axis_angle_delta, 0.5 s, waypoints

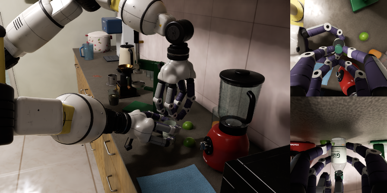R 841 283 61, 68 61 -40, -67 74 0, 49, tips 30 -37 234, 29 38 234, -29 36 233, -29 -36 233. L 863 265 158, 0 0 -100, 70 72 0, 24, tips 30 24 233, 29 -25 234, -29 -10 233, -29 9 233. Camera 890 -661 627, -15 91 -40, 99 17 1

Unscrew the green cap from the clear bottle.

right position: 0.0 0.1 0.0; rotation: -0.67 0.65 0.37 0.2; gripper: 3.4; thumb: 0.0 1.9 -0.6; index: 0.0 -2.8 -1.0; middle: 0.0 -2.5 -0.8; ring: 0.0 2.3 -0.7
left position: 0.7 2.5 0.2; rotation: 0.00 0.01 1.00 53.8; gripper: 0.9; thumb: 0.0 -2.3 -1.0; index: 0.0 3.6 -1.6; middle: 0.0 3.3 -1.8; ring: 0.0 -3.3 -1.8
